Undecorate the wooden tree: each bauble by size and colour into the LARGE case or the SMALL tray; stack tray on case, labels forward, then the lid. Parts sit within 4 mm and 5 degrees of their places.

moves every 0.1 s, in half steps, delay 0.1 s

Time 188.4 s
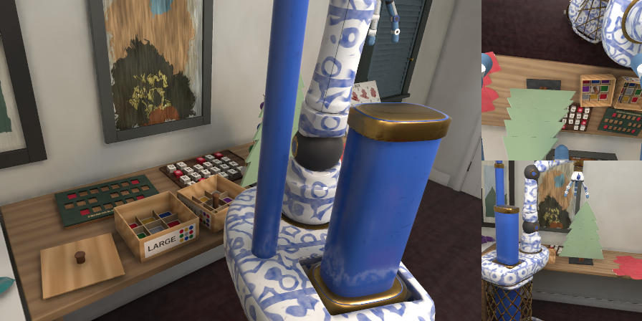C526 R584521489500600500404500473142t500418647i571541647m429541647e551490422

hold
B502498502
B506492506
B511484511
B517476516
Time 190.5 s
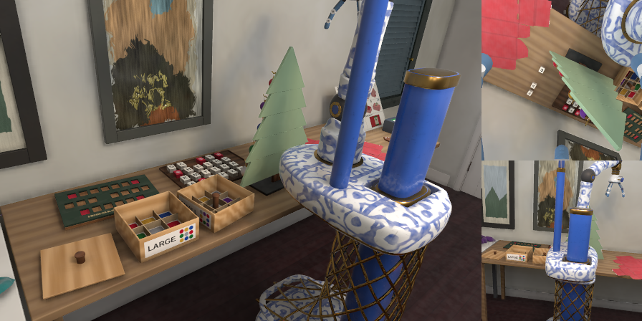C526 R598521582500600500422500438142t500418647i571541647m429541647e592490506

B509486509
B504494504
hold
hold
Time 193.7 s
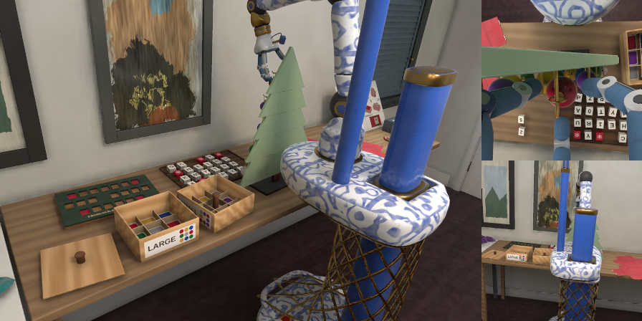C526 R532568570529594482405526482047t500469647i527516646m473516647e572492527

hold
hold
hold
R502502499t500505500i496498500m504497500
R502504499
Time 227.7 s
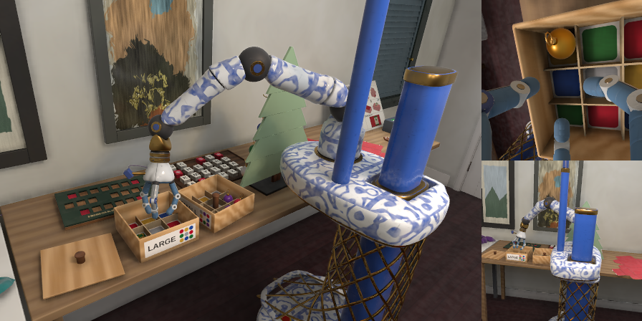C526 R447649467501593464498536593052t500466647i529516646m471517647e511542499

R553456601490468498500
R554456603491466500500
R556456602491466500500
R558456601489466501500
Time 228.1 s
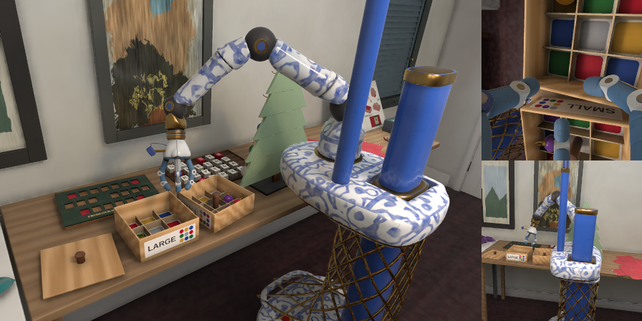C526 R459639487510590458477543588052t500466647i529517646m471517647e516530514

R557458599489466501500
R558456601490464503500
R558456601488464503500
R559456598488464503500
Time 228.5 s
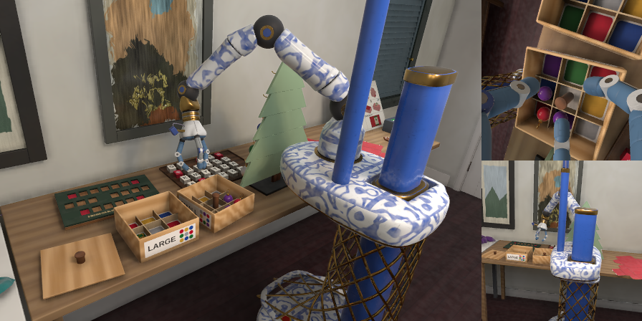C526 R473628511519587455453548574052t500466647i529517646m471517647e524522530

R557456599488464503500
R559456598489462505500
R561456597489462505500
R561456595489462505500
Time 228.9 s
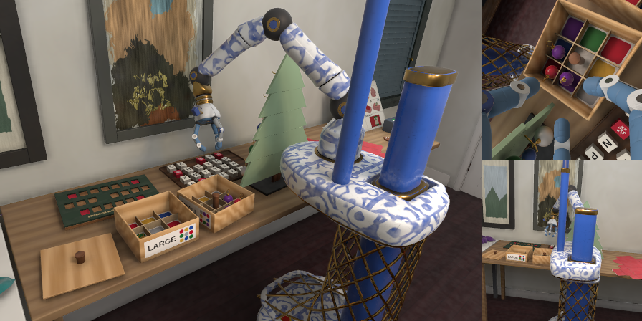C526 R483620529526585454436551557052t500466647i529516646m471517647e529519538

R563456594487464506500
R563456594488464508500
R564456591488462508500
R565454588488462508500
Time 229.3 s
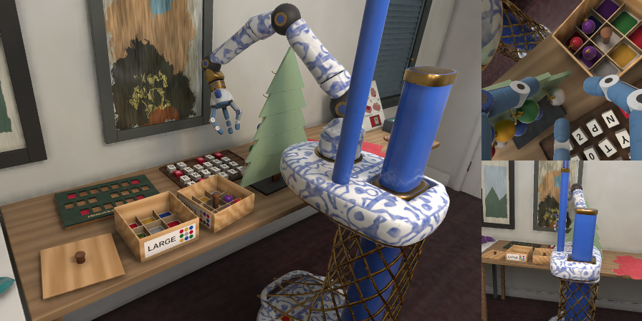C526 R496611548533583454421550534052t500466647i529516646m471517647e537515546

R567454588488462508500
R570456586486464509500
R571456583486464509500
R574454580488464508500
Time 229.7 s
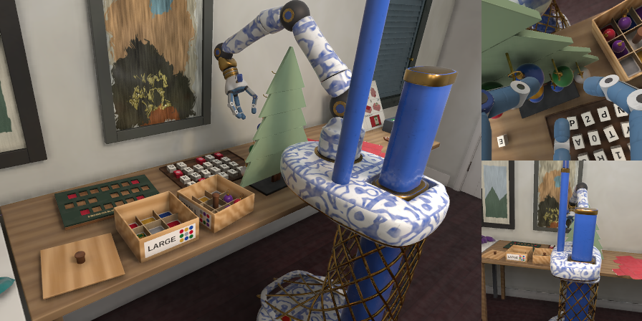C526 R511601567539581457411546507052t500466647i529516646m471517647e545512552

R577454576489464510500
R581454572489464510500
R585456565489466510500
R589458555490468512500
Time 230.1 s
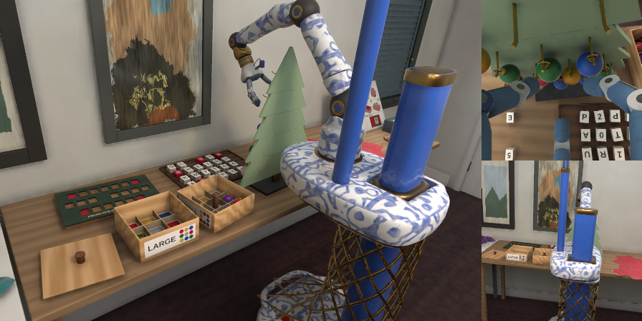C526 R527592583543581460410538480052t500466647i529516646m471517647e553509556

R588464540493472512500
R576474519495480509500
R559486503498488505500
R532494498
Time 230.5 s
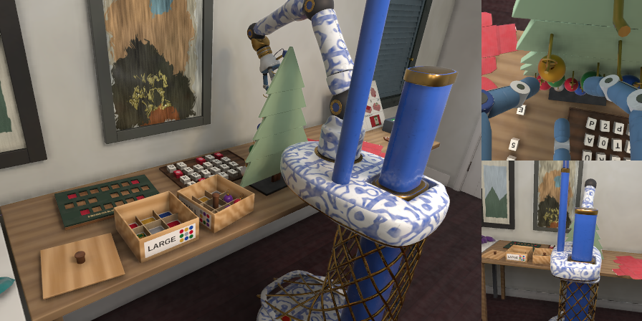C526 R544584592543583464413529461052t500466647i529516646m471517647e563504554

R511498499
hold
hold
R507516492t500502500i498499500m502499500
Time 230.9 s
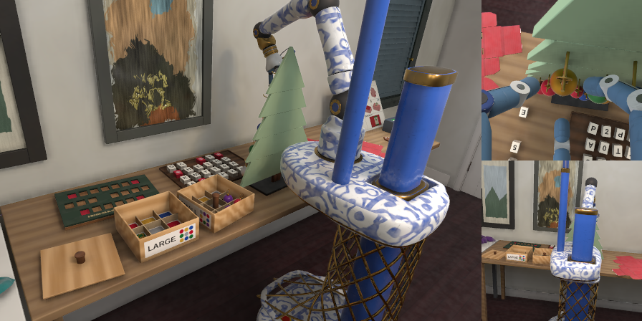C526 R548584592543583465413528459052t500466647i529516646m471517647e566502552

R515532486t500503499i496498499m504497499
R516536483t500502500i499500500m502499500
R514530487t500503499i497499499m503498499
R509516491t500506499i494497499m506496498
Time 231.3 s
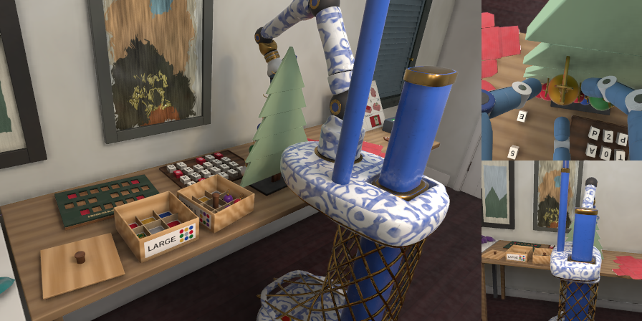C526 R551589589544583465413528459047t500468646i527515646m473516646e566502552

Rt500500501i500500501m499500501
Rt500498501m498501501
R500500500
Rt500503500i498499500m502499500
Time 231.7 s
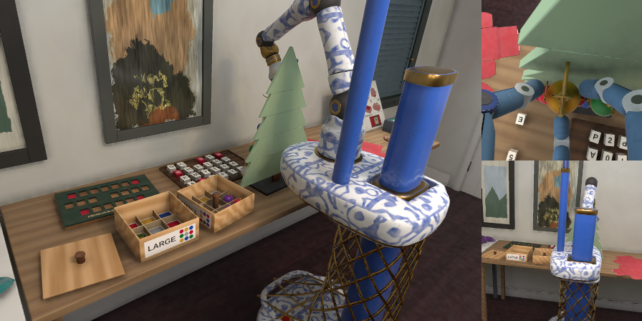C526 R552591588544583465413528459044t500470647i526515646m474515646e567502552

R502502499t500505500i496497500m504498500
R501504497t500505500
Rt500505500i496498500m504498500
Rt500505500i496498500m504498500
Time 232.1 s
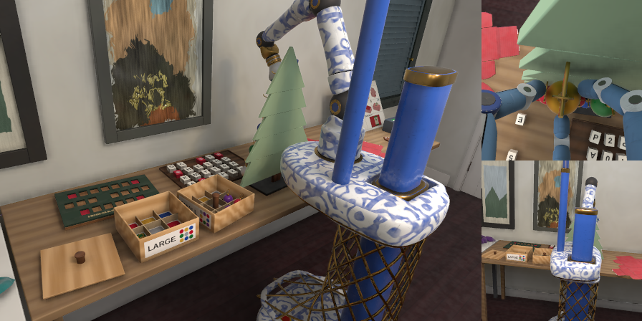C526 R552592588544583465413528459038t500473647i523513647m476514646e567502552

Rt500501500i499500500m504498500
Rt500502500i499499500m501499500
Rt500505498i494497498m504497498
Rt500509497i490494496m508495496
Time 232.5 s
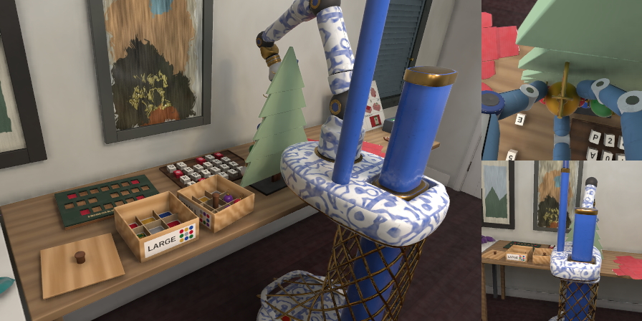C526 R552592588544583465413528459035t500475647i523513647m479513647e567502552

R499496503t500507497i491495496
R495492507m507496497
R487486515
R476484520500498500500
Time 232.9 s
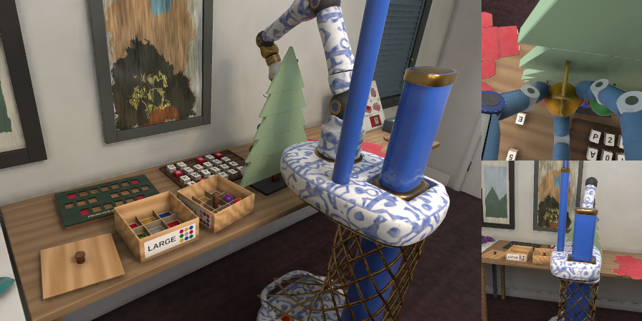C526 R552591589544583465413528459033t500476647i521512647m479512646e566502552

R452494521498490501500e469518515
R430510512495478503500
R414528488495464504500
R411540463497456508500t500508497i491494496m509495496
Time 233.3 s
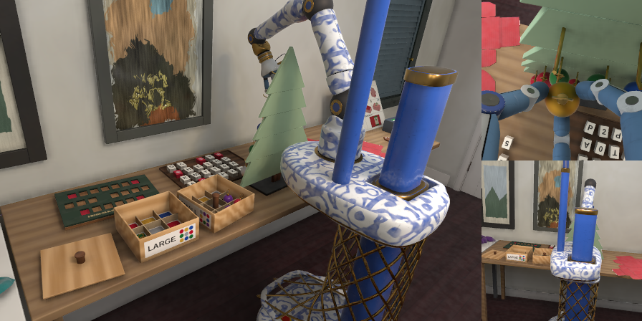C526 R542590592546583467417526452033t500476647i521512646m479512646e561506555

R413544444499452512500t500509497i490493496m510495496
R417548438502454513500i489493495m510494495
R421548434503454512500
R425548428506456513500
